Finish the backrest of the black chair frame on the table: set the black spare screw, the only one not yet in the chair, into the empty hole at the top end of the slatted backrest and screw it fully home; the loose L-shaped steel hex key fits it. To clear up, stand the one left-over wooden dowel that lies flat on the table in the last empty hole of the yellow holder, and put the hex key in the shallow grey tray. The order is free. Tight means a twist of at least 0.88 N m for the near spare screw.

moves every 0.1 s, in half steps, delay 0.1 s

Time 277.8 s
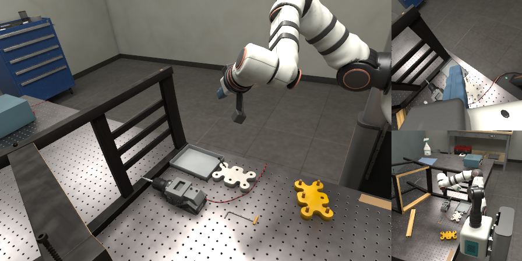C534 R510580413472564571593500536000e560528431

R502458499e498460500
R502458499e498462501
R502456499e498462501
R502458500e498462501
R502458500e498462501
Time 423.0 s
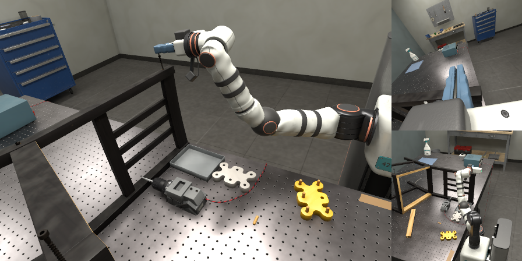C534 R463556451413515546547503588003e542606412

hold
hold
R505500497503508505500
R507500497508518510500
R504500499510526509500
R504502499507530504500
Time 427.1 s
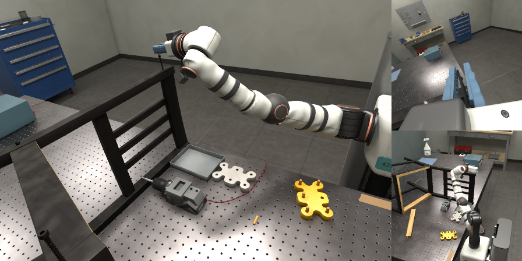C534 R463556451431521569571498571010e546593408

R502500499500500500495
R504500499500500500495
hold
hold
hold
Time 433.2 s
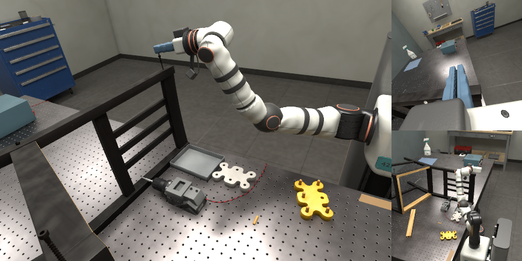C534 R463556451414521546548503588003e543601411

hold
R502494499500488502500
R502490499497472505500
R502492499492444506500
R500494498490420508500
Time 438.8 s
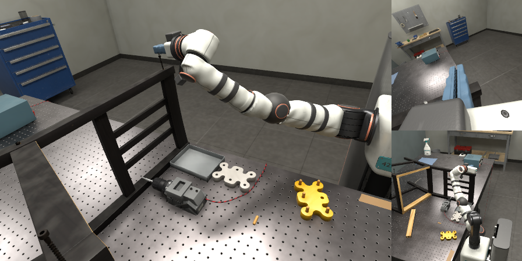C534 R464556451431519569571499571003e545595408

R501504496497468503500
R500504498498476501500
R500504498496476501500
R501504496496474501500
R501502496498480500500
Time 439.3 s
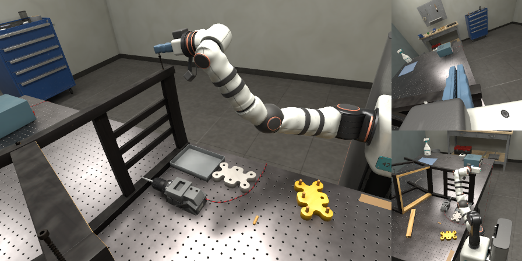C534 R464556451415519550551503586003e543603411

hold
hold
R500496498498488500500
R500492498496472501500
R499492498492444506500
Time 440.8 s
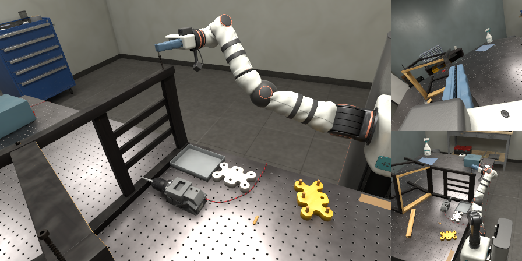C534 R465555450418494443442514581003e546598438

R500508500504506491500
R500506498507502489500
R503506497506500491500
hold
hold
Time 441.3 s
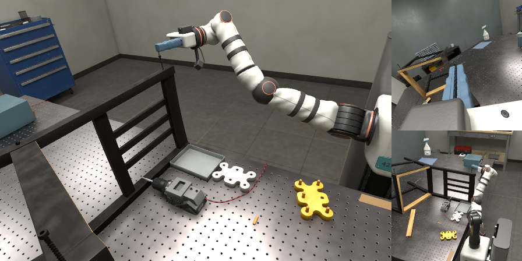C534 R464555450417499444445514582003e547593437

R502506499
R500500498498498500500
R500496498498498501500
R500494498497498503500
R503494497497498505500
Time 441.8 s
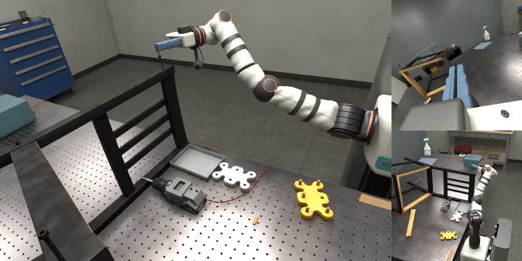C534 R464555450417498444444515581003e548592437

R503496497497498503500
hold
hold
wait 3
R505498497
hold
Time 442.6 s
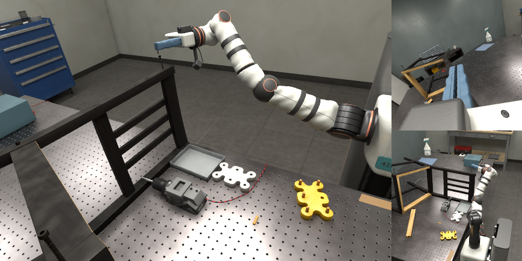C534 R464554450418495443443515580003e548592438

hold
hold
R503506497
R503512495
R503510495
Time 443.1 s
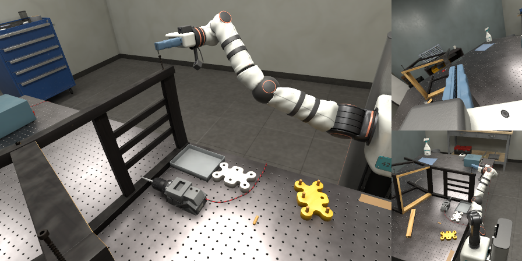C534 R464555450418495443443515581003e547593437

R505504497
R506504499500502500500
hold
R502506500503504495500
R502506499509502490500
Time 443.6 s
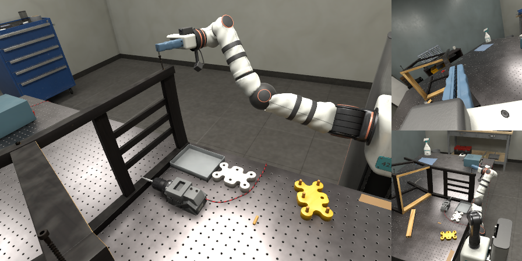C534 R465555450417496445445515582003e545598438

R503506497
hold
hold
R502500499496506493500
R500496500488512489500
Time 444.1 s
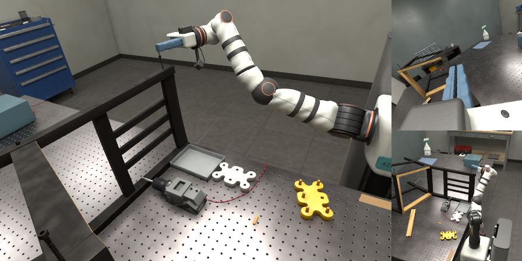C534 R465555450416500445446515583003e547594437

R500498500482516488500
R500500500482516490500
R500500498489506495500
R503500497496496499500
R505502497498490500500
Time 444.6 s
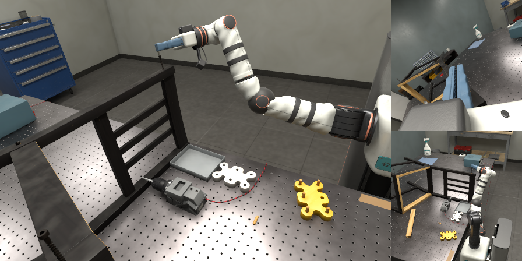C534 R464555451412500453456530584003e544601436

R505502497500490502500
hold
hold
hold
R500502498500496500500
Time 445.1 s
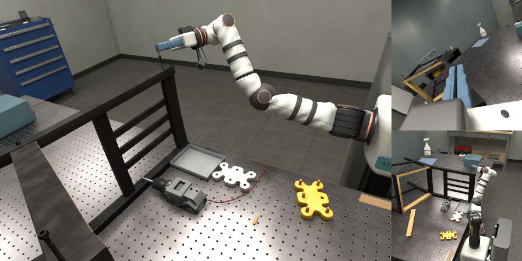C534 R464555450414499449452530582003e545598436

R500502500498492500500
R500502500498492500500
R500502500500494500500
R500502498500494500500
R500502498500494500500
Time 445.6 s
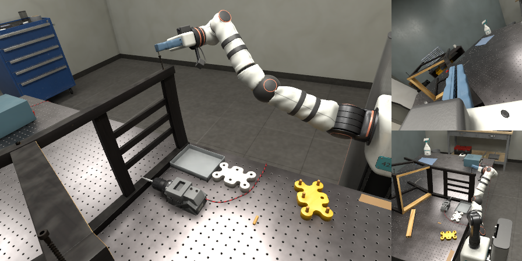C534 R464556451417499444446531578003e548592437

hold
hold
hold
R501502496504500501500
R501502494510498502500
R504504493518502502500
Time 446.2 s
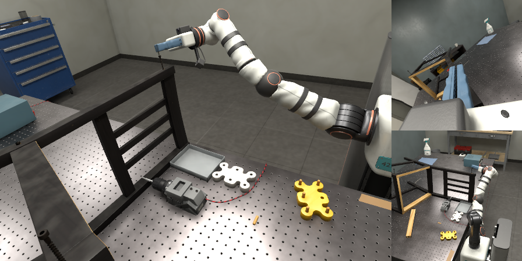C534 R464556451419499442444530577003e550588439

R504504491522506501500
R504504493516504500500
hold
hold
R500504498505516497500
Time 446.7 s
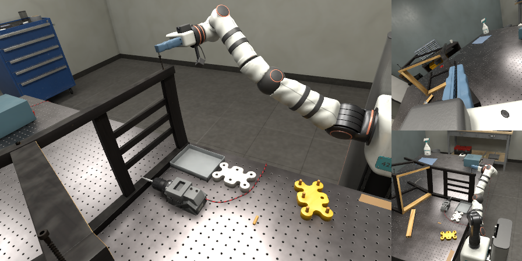C534 R464556450417506444446519582003e551586438

R500504498509530496500
R501504494511532496500
R501504496509532496500
R500504498510546494500
R500504498510568490500
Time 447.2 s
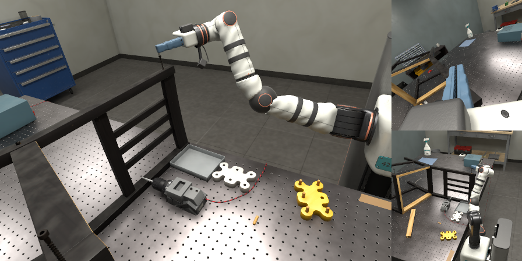C534 R464556450406511469470514594003e543603431

R498504500510584490500
R500506500510590490500
R500506500510588490500
R501506502510582490500
R502506500509572490500
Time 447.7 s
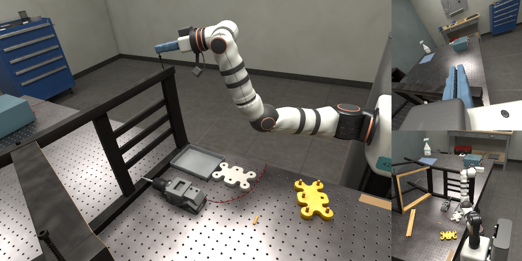C534 R464556451412518543544505590004e543603411

R502506500506562491500
R502504499503532495500
R502504499498492500500
R503504497496472501500
R501504496498474501500
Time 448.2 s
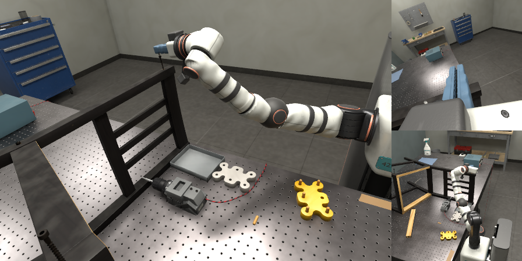C534 R464556451426519564565500576003e544599408

R501504496496476501500
R501504496496472501500
R501504496498476501500
R501502496498488500500
hold
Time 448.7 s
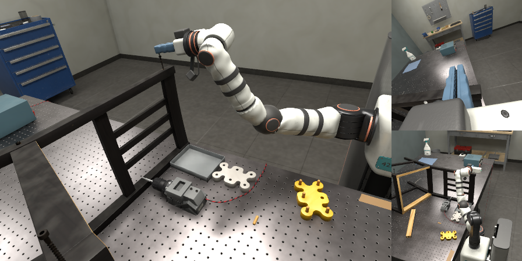C534 R464556451414518547549503587003e542604411

hold
R501496496498488500500
R501492496496472501500
R500492498488448506500
R501494496484428509500
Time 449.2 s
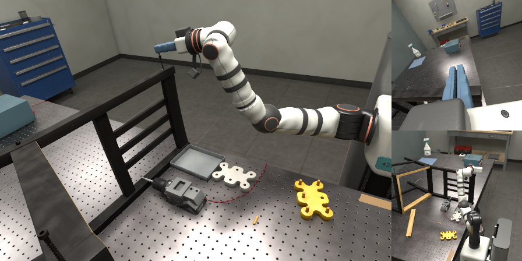C534 R464556451410519539540504592003e542603413

R501496496478420513500
R504496499474422515500
R508498502472428516500
R508498502472436516500
R506500501481458510500
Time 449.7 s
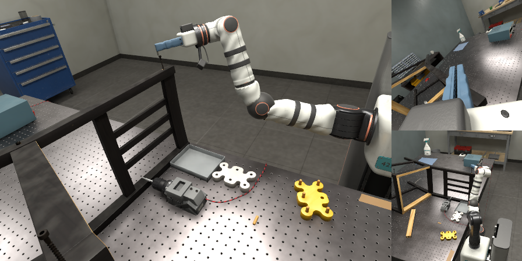C534 R463555450405507468471525592003e543603433

R505500495493480504500
R503502495498494500500
hold
hold
hold
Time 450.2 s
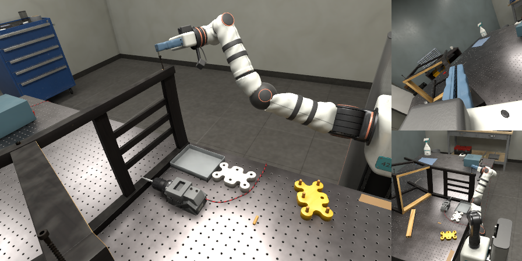C534 R464556451414500449452531582003e545597436

hold
R503500497500496500500
R505502497500494502500
R504502499500492502500
R502502500500494500500
R502502500500494500500
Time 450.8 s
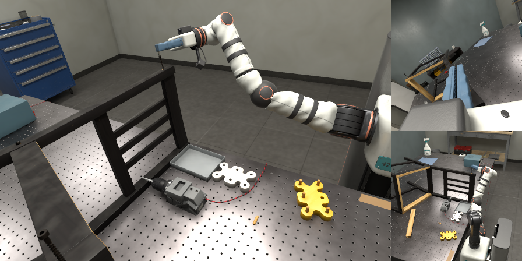C534 R464556451416499445447531579003e547593437

R502504500500494500500
R502504499504494499500
R503504497508496500500
hold
hold
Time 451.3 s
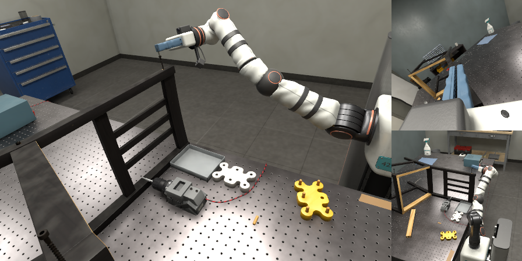C534 R464556451419499441443528577003e551587439

R502502499499500498500
R502502500494500499500
R502502500494500499500
R502502499498498500500
R502500499
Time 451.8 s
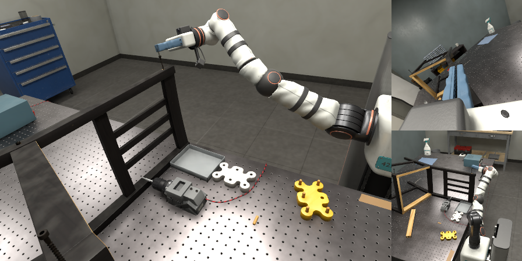C534 R464556451420498441443531576003e551587440

R502500499500500500500
hold
hold
R502502499506504499500
R503502495512508501500
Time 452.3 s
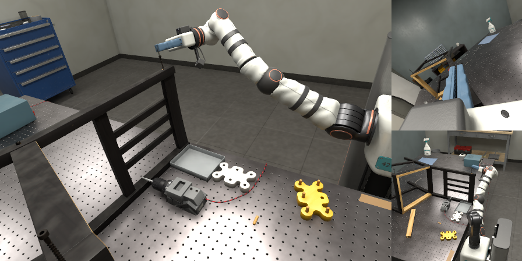C534 R464556451420498440443531576003e551587440

R503502495514510501500
R503502495515508499500
R503502495
hold
R503502497502500500500
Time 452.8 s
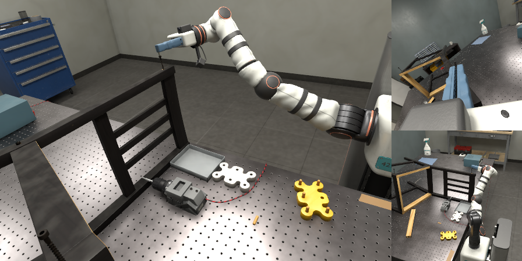C534 R464556450416504446448523582003e549589436

hold
hold
R503502495506504499500
R503504495511508498500
R501506494513522497500
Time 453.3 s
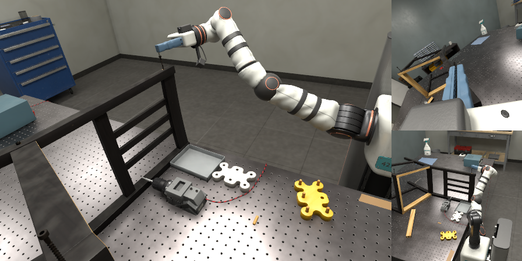C534 R464556450415505447449520584003e548590435

R501506494513536495500
R499506496512548493500
R499506498510564490500
R499506498511580488500
R498508500511590488500
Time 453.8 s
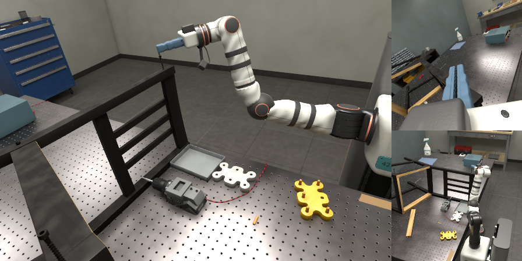C534 R464556450402514484485512598003e542605430

R498508501511590488500
R500508502510584490500
R501508502509574490500
R501508502506564491500
R502506500506544493500
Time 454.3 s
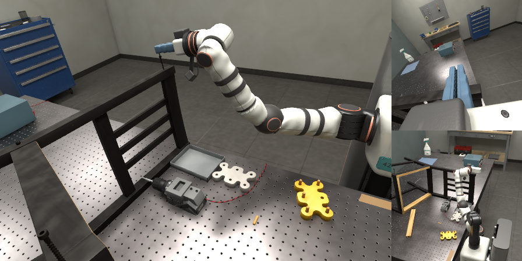C534 R464556451423519561563501578004e544598408

R500506498501504496500
R500506498496474501500
R501506496496472501500
R500506498496476501500
R500506498496474501500
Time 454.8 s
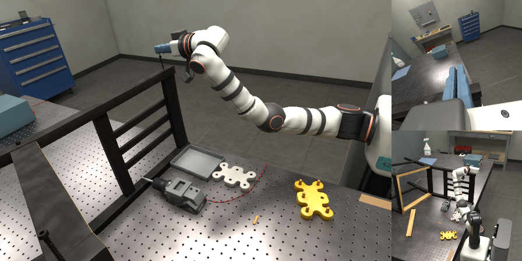C534 R464556451422518560561501579003e544601408

R499504496496474499500
R501504496498484500500
hold
R501504496499496498500
hold
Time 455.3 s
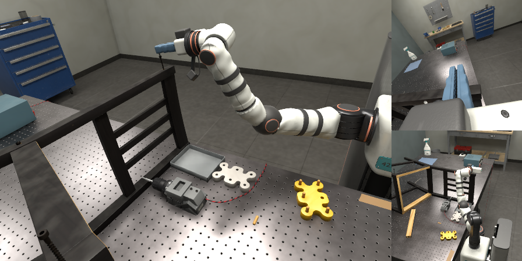C534 R464556451414518548549503587003e542604411

hold
R501498496498488500500
R500494498496472501500
R500492498488448506500
R500492498484428509500
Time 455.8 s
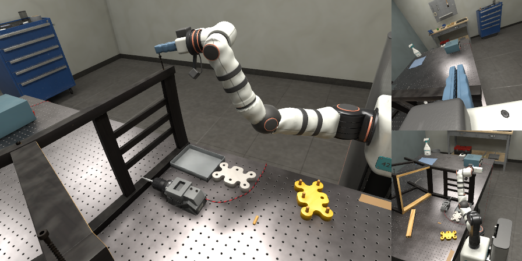C534 R464556450410519538540504592003e542604413

R500496498480422514500
R504496499476422515500
R508496502472426516500
R510498500470436516500
R508500500479458510500
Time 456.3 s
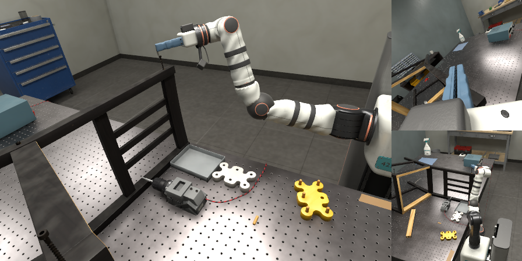C534 R464555451407505463466526590003e544602436

R505500497493480504500
hold
R503500497500498500500
hold
hold
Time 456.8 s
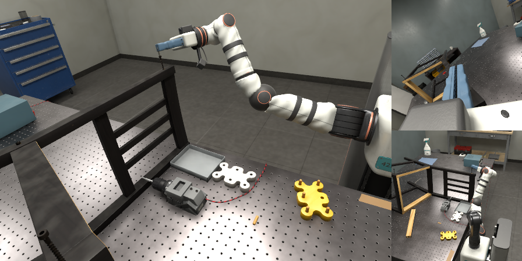C534 R464555451414500449451530582003e545598437

R502502499500498500500
R502504499500496500500
R502502500498494500500
R502502500500494500500
R502502500500494500500
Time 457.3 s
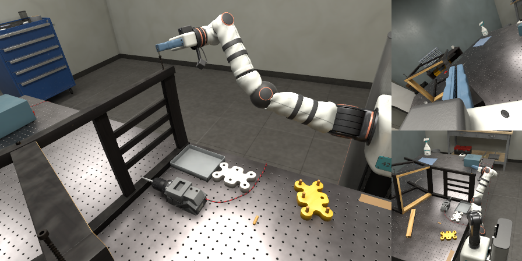C534 R464556451415499447449531580003e546596437

R502502500502494500500
R503502497508498500500
R503504495516504500500
hold
R503504497504502499500
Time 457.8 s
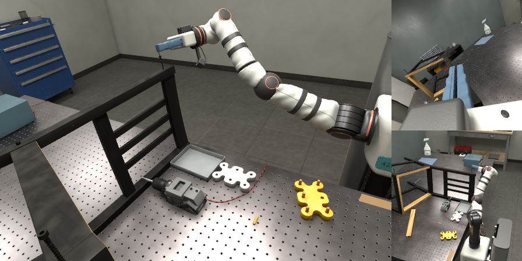C534 R464556451417502444447526580003e548590437

hold
hold
R503504497506504499500
R505504495513506499500
R505504495511504498500
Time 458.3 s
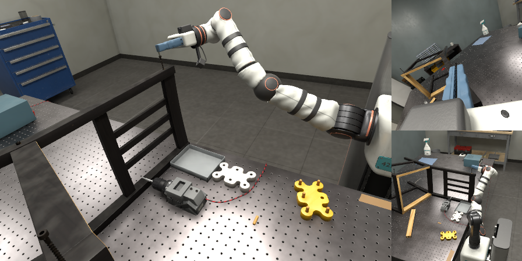C534 R465556451415504447449522583003e548591436

hold
hold
R505496497500496508500
R505488495500492516500
R505476497495488519500
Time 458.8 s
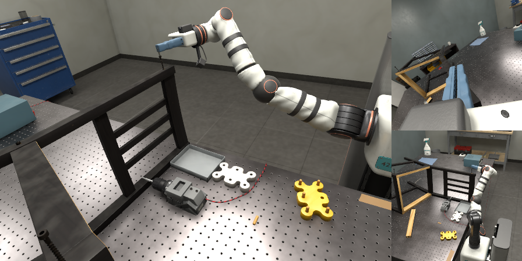C534 R465556450416502446447517583003e547593436

R507466496489486520500
R513468495491492514500
R513486497497498505500
hold
hold
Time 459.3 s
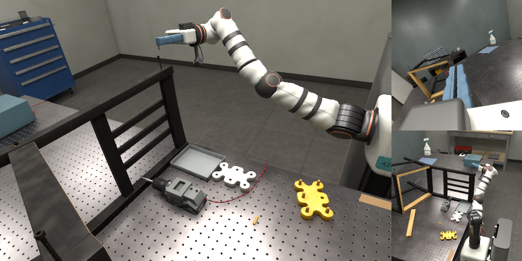C534 R466551450421491440439515578003e549589439

hold
R503498497500500502500
R503502497
R503514497e501512502
R502522499e503516503
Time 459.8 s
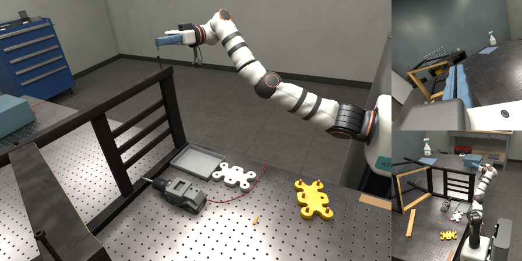C534 R465551450421490440439515578003e549590439

R505516497e501514502
hold
hold
R503500497
hold
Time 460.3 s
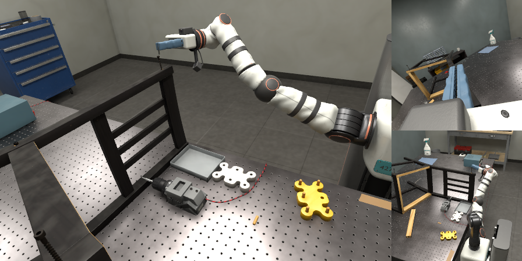C534 R465554450421490440439515578003e549593439

hold
R503504497
R503506497500502498500
R503506497500506498500
R505504495
